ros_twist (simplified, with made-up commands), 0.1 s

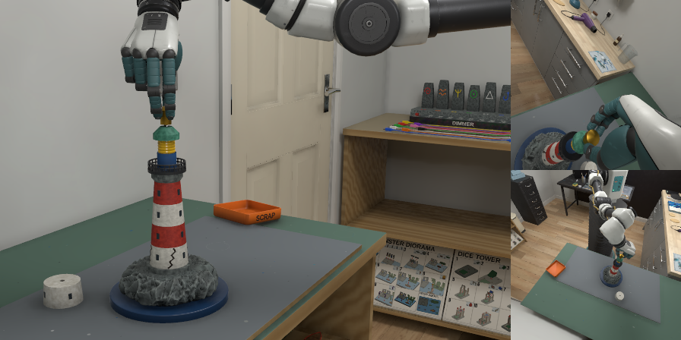R 625 -294 1149, -1 0 -100, 30 95 0, 17, tips 16 30 124, 24 62 125, 6 62 125, -10 43 56, -22 42 51. Base. Camera 764 618 1268, -28 -93 -22, -96 29 1

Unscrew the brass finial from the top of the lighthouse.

twist: {linear: {x: 0.003, y: 0.000, z: -0.001}, angular: {x: 0.00, y: 0.00, z: 0.00}}
gripper: {position: 0.002}
thumb: {thumb_x: 0.000, thumb_y: 0.000, thumb_z: 0.000}
index: {index_x: 0.000, index_y: 0.000, index_z: 0.000}
middle: {middle_x: 0.000, middle_y: 0.000, middle_z: 0.000}
ring: {ring_x: 0.000, ring_y: 0.000, ring_z: 0.000}
little: {little_x: 0.000, little_y: 0.000, little_z: 0.000}
cmd_vel: {linear: {x: 0.000, y: 0.000}, angular: {z: 0.00}}
